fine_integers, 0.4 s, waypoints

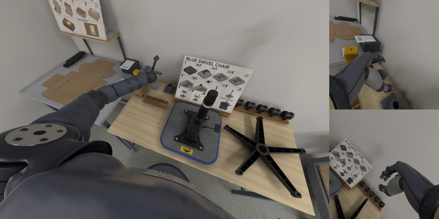R 509 -385 533, 32 11 -94, 88 32 34, 17, tips 15 31 124, 23 62 125, 6 63 125, -10 40 66, -21 39 60. L 733 335 201, 76 -20 -62, -25 -97 0, 78, tips 15 0 124, 24 -94 126, 6 -94 125, -10 -40 67, -21 -39 59. Base. Head 21 57. Camera 116 25 727, 51 20 -84, 36 -93 0
50943,-38456,53301,16715,23811,4182,1658,1488,3106,12423,2343,6232,12511,638,6295,12526,-977,4006,6616,-2148,3907,5972,73332,33526,20115,27126,-3476,13069,7820,1469,-45,12413,2363,-9354,12567,593,-9376,12507,-1001,-4040,6662,-2097,-3929,5925,0,0,0,3649,9903

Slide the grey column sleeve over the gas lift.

50947,-38470,53289,16728,23829,4165,1684,1495,3084,12427,2342,6209,12513,636,6255,12531,-978,4005,6624,-2127,3909,5979,75051,36148,13212,27422,-1455,14196,7797,1483,-62,12392,2358,-9351,12569,589,-9379,12503,-1006,-4049,6688,-2067,-3926,5931,-13,0,2,3621,9894
